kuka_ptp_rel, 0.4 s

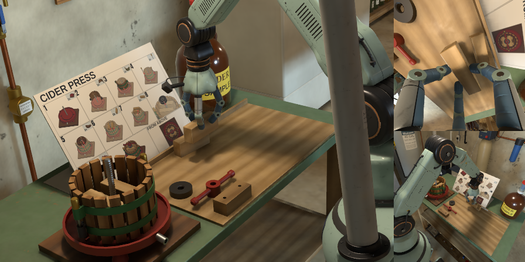R joints 10 29 98 3 44 48, 496 -86 119, 1 1 -100, 51 -86 0, 36, tips 0 -25 145, 25 14 146, -21 10 145. Torso joints 270. Base. Camera -475 1050 865, 58 -67 -46, -78 -62 -8

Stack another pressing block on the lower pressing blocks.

PTP_REL {A1 -7.98, A2 -2.06, A3 -5.98, A4 -1.74, A5 7.82, A6 9.21}
GRIP(20.9)
